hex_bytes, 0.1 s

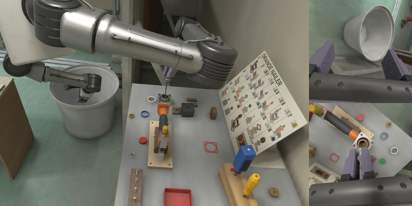R 101 570 799, -27 93 -25, -69 0 72, 9. L -321 902 1042, -53 72 45, -3 -54 84, 94. Base. Camera 891, 5 67 74, 100 -8 0

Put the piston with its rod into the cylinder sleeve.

7FA802815800800800FFA800800800800800800000800800800
